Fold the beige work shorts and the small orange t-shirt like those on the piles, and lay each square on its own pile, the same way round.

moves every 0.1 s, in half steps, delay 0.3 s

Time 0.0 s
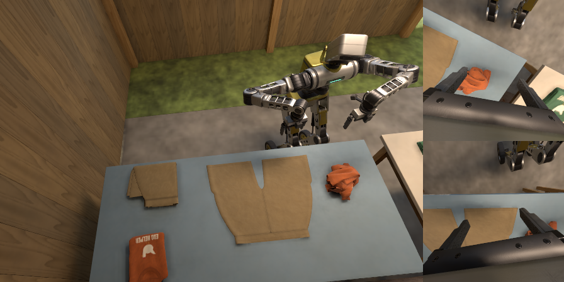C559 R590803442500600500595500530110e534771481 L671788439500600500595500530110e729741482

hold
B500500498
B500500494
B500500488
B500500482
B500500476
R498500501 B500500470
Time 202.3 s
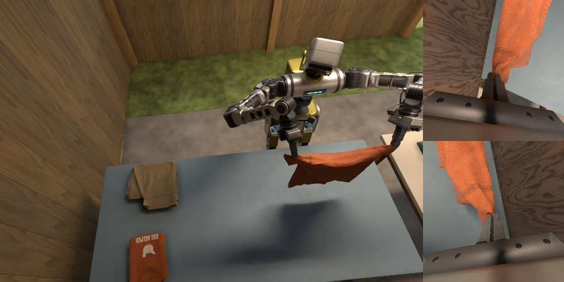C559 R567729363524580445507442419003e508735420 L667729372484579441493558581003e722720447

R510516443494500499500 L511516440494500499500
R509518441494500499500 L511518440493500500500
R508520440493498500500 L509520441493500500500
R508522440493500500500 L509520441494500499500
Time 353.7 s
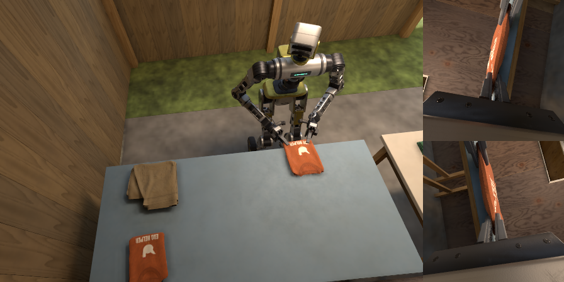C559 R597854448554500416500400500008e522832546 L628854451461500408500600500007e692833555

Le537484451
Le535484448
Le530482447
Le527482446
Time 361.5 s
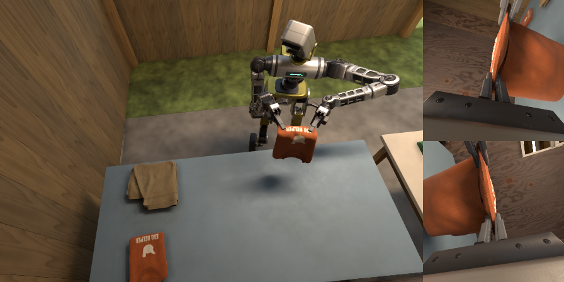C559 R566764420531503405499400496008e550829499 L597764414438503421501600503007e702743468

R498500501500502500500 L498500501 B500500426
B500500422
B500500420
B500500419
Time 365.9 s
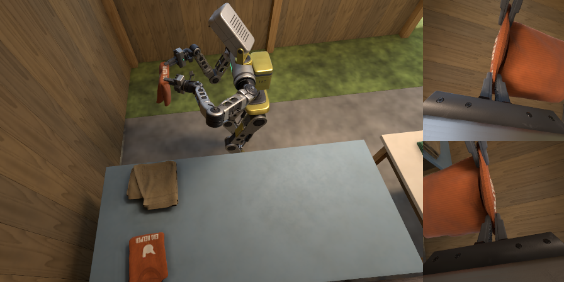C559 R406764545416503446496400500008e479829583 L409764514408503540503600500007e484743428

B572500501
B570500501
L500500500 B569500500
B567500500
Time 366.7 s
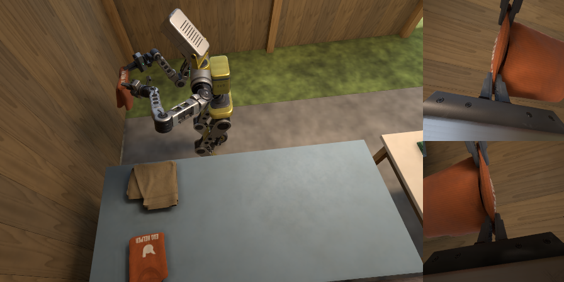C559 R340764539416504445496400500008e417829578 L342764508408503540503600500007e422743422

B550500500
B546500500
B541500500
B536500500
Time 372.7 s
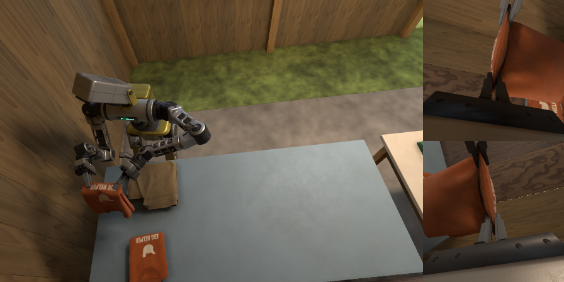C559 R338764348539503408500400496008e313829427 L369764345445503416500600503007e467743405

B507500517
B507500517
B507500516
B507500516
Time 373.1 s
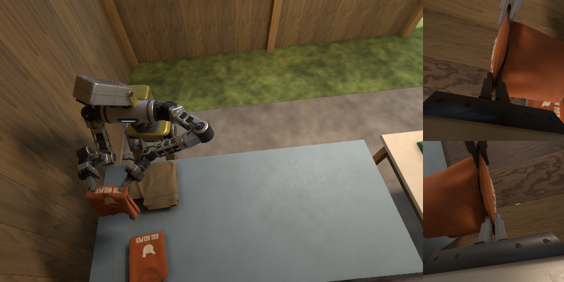C559 R345764343544503410500400496008e316829421 L376764342450503413500600503007e471743407

B506500515
B506500515
B505500514
B505500512
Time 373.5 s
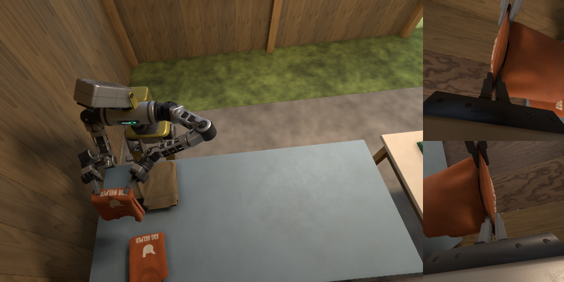C559 R352764339549503413500400496008e318829415 L383764340454503411500600503007e474743409

L500500500 B505500511
B504500510
B504500509
B503500508
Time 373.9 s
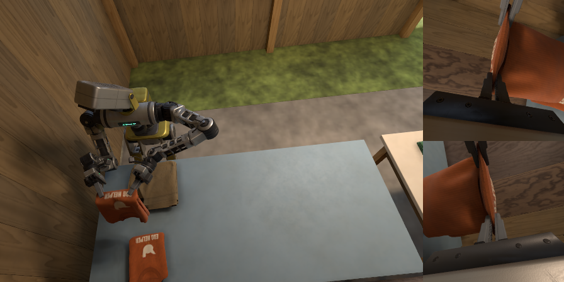C559 R357764336552503415500400496008e321829411 L388764338458503409500600503007e476743411

B503500506
B502500505
hold
B500500502
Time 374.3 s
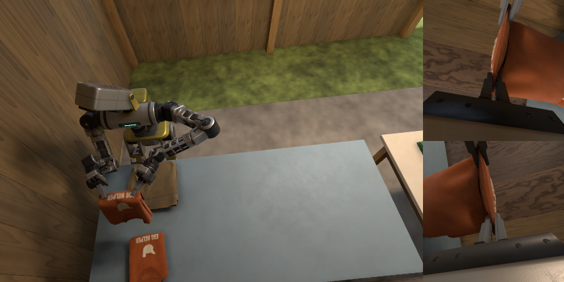C559 R361764334555503416500400496008e323829408 L392764337460503408500600503007e478743413

hold
hold
hold
hold
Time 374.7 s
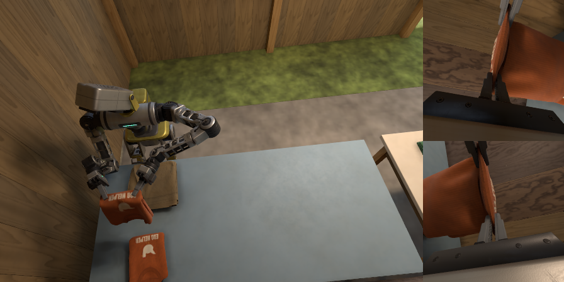C559 R362764334555503417500400496008e323829407 L393764337461503408500600503007e479743413

hold
hold
hold
hold
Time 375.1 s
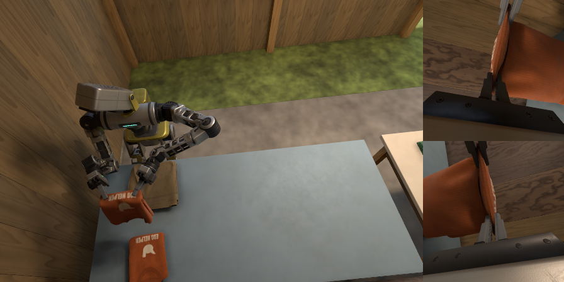C559 R362764334555503417500400496008e323829407 L393764337461503408500600503007e479743414

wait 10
Re485500495
Re455498486
Re432492480
Re425486480
Re425482480
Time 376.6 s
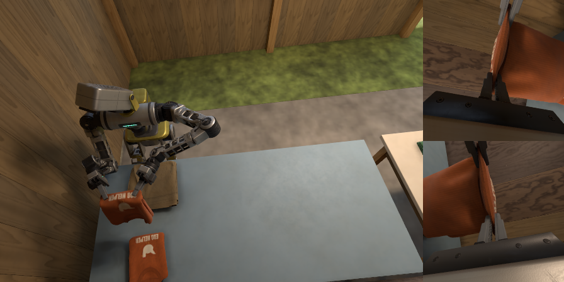C559 R362764334555503417500400496008e322829406 L393764337461503408500600503007e479743414

Re427478481
Re430474481
Re433468482
Re434464483
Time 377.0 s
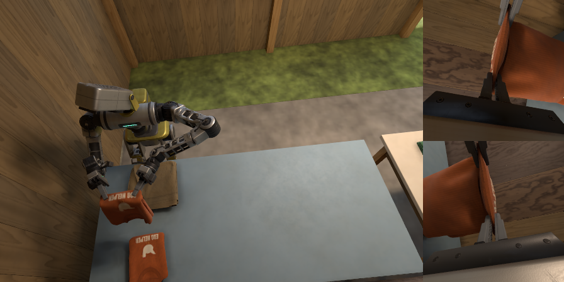C559 R362764334555503417500400496008e306826402 L393764337461503408500600503007e479743414

Re441462486
R502502496 L502502496
R503502491e489490495 L503504491
R506504484 L506504484
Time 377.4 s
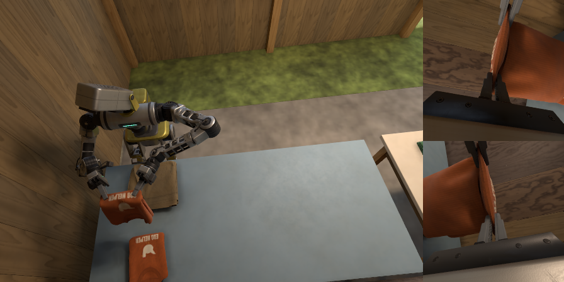C559 R362764334555503417500400496008e291819398 L393764337461503408500600503007e479743414

R506506480 L507506481500498500500
R508508476500498500500 L508508476
R512508471 L510510472
R513510465 L514510467500498500500
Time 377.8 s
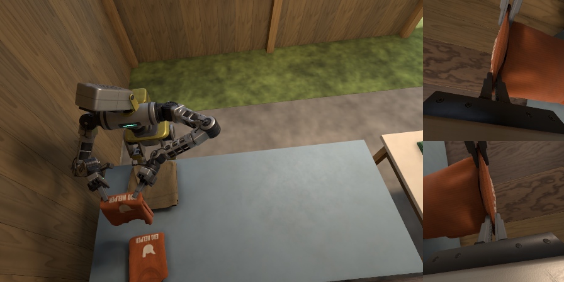C559 R363765331555503417500400496008e287816397 L394764334461503408500600503007e479744413

R514512462 L515512464
R513514458500498500500 L514514460500498500500
R513516453 L514516455
R516518451498498501500 L514518452500498500500
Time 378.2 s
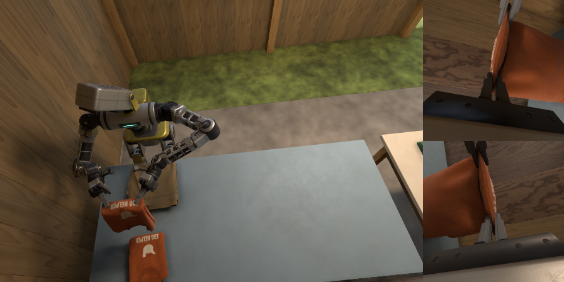C559 R365767324556503417500400496008e289815396 L396767328463503407500600503007e478746412

R518520450 L518520450
R519524445499498498500 L520524446500498500500
R518526440 L519526442
R519530437500498500500 L520530439500498500500
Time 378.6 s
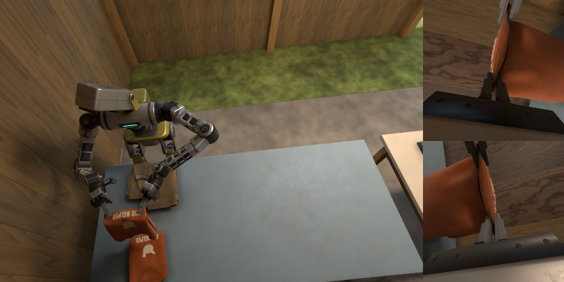C559 R369771314557503418501400497008e291814393 L399771318464503407500600503007e476749408

R519530435498498501500 L520532436498498501500
R521532434 L520532436497498499500
R519534435499498498500 L519534437
R515532440 L518532443500498500500
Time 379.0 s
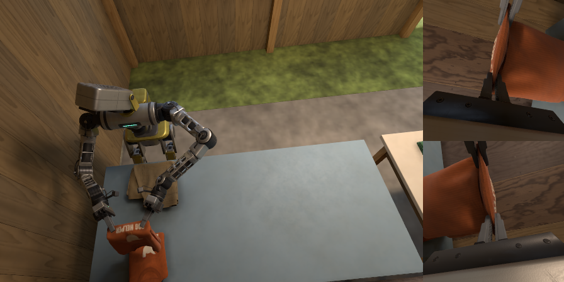C559 R373777300558503419500400497008e296811390 L403777304465503406500600503007e474754404

R514528445500498500500 L515528447498496501500
R514524452498498501500 L511524452
R511522455 L509522456
R509522458 L510518460499500498500
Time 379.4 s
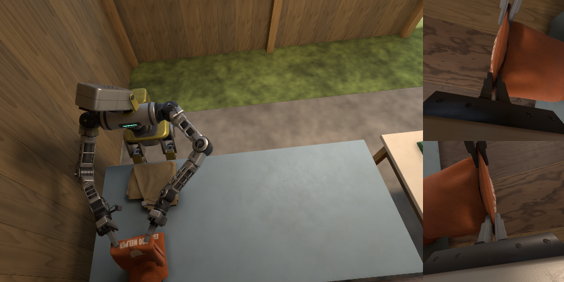C559 R376784286560502420500400498008e301806385 L407784291467502406500600502007e469763398

R509520463500498500500 L509518463
R510518467 L507518467
R505516468 L506516470498498501500
R506518472 L506512472
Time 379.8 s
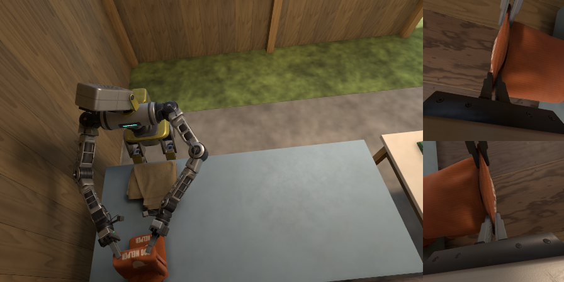C559 R379789276560501420500400499008e305797380 L409789281467501406500600501007e463771394

R501514473500500500500 L505510475
R502512477 L504508481
R502508482 L503510483
R503508486 L503508486497500499500
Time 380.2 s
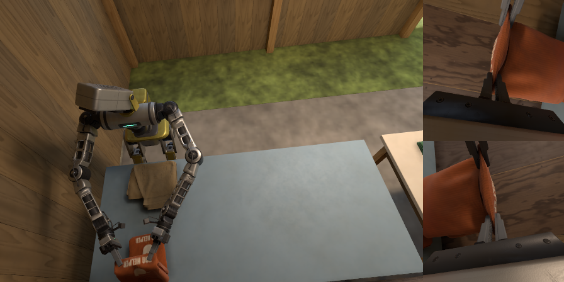C559 R380792270561501421500400499008e309783374 L410792275468501405500600501007e456778392

R502508489500500500500 L502506489
R502504492 L502504492500498500500
R501502494 L501502494
L501502497
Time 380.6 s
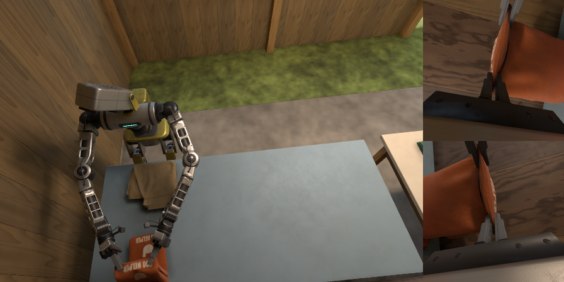C559 R380794266561501421500400499008e318778373 L411794271468500405500600500007e451785391

R502502499498500501500
hold
hold
hold
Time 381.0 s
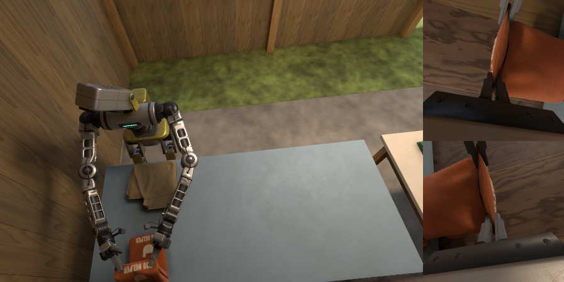C559 R381795264561500421500400499008e323778374 L411795269469500405500600501007e449787390

hold
L500498500
L498496501
hold
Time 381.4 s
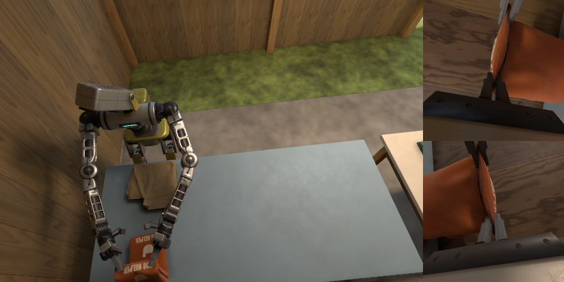C559 R381795264561500421500400500008e324779374 L411795269469500405500600500007e449787390

hold
hold
hold
hold
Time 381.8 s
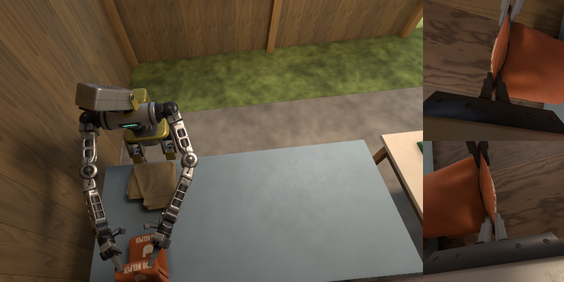C559 R381795264561500421500400500008e324779374 L411794270469500405500600500007e449786390

hold
hold
L500500500
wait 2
R499506503502500499500 L499506503
R499512506 L499512506502500499500
R496518508503500501500 L500518507503500501500
R497520509506500501500 L499520510503500501500
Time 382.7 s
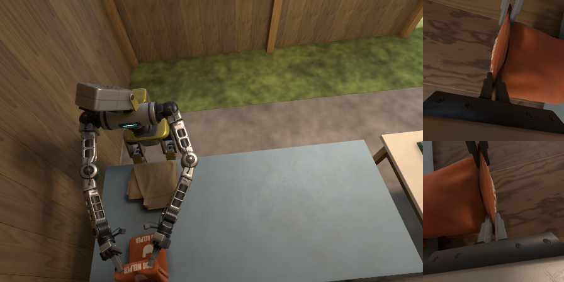C559 R381795264561500421500400500008e324779374 L411794269469500405500600500007e449786390

R498520511506500501500 L498520511504500499500
R497520514504500499500 L499520513504500499500
R497520517506500501500 L497518514506500501500
R498520518506500501500 L498520516506500501500
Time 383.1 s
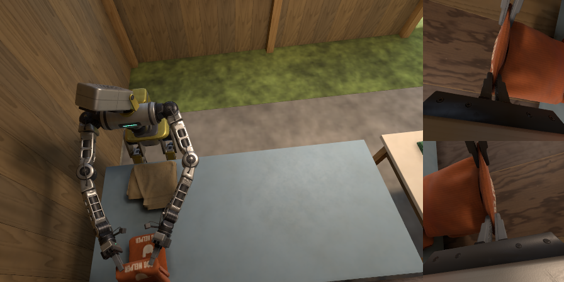C559 R380798266561502421500400497008e320780374 L411798271468502405500600502007e450787391

R497518521506500501500 L496518519506500501500
R495518522506500501500 L497520524506500501500
R495518525506498501500 L495518525506500501500
R497518528506498501500 L495518525506500501500
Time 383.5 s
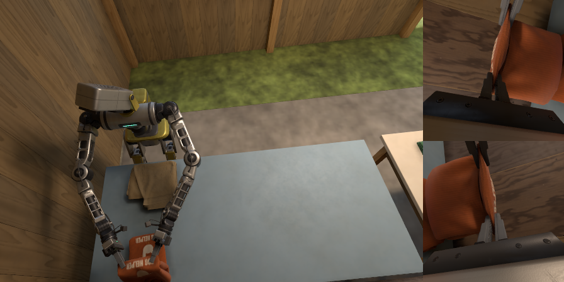C559 R380803269561506421501400493008e313783374 L411802274468505405499600506007e454785392

R495518529506500501500 L493518526507500500500
R492520527507500500500 L494522528507500500500
R492520524507500500500 L496522527508500502500
R495520525507500500500 L496524527508500502500
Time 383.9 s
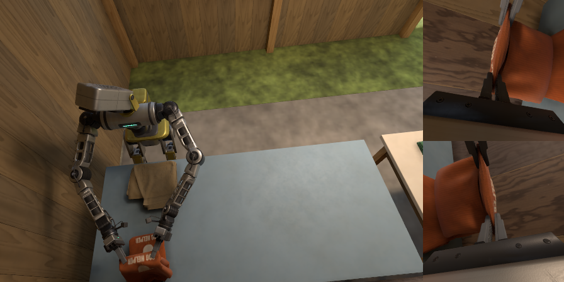C559 R379806274561509421502401489008e305791377 L410806279469509405499600510007e458781393

R495522525507502500500 L495522525508500502500
R493522526508502502500 L493524526508500502500
R493522526508500502500 L493524526508500502500
R495524525508500502500 L495524525508500502500
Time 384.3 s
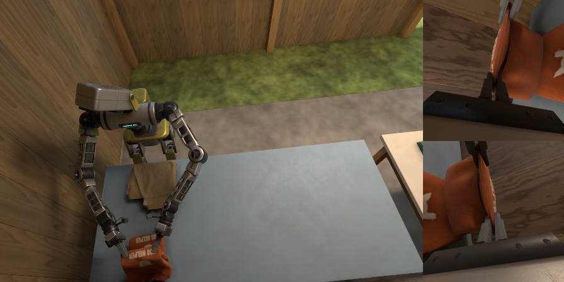C559 R378811280561514422502401484008e303803383 L409811285469514406498599515007e462779395

R497526524508500502500 L495524525508500502500
R497524524508500502500 L497526524510500501500
R497524524508498502500 L495524522510500501500
R497524524510500501500 L495524522508502502500
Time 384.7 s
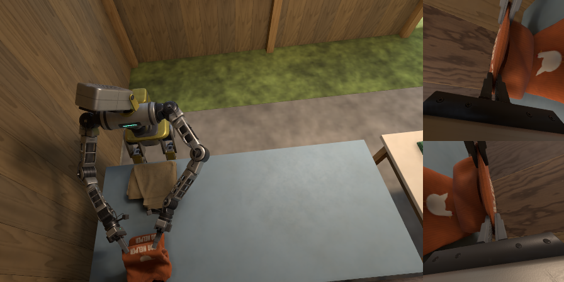C559 R376817286560520423504403477008e301810387 L407817291468520407496597522007e464777396

R495526522510500501500 L495526522509500503500
R497526521510500501500 L495526522511500502500
R496524519508500502500 L496524519508500502500
R496524519508500502500 L498524518508500502500
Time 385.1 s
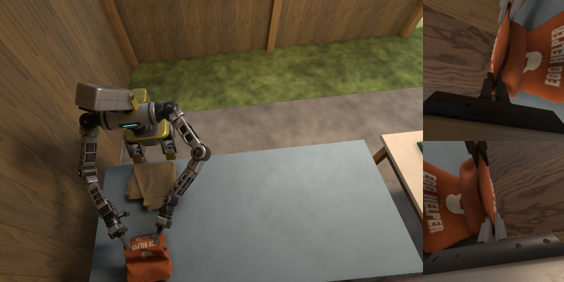C559 R376822292560526425505404471008e299814391 L406822296468526409496596528007e465776397

R497522517508500502500 L497524517508500502500
R495522515508500502500 L495522515507500500500
R497520514508500502500 L497522514507500500500
R499520513507500500500 L497520514508500502500
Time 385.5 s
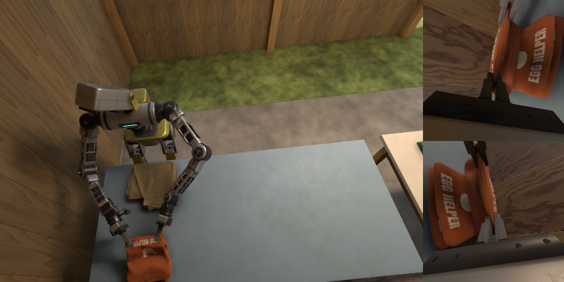C559 R375828296560531426505407465008e298817394 L406828301468532411494593535007e466776397

R498520511506500501500 L499520513508500502500
R498518511506500501500 L498518511506500501500
R498516511506500501500 L497516509506500501500
R498516508506500501500 L498516508506500501500
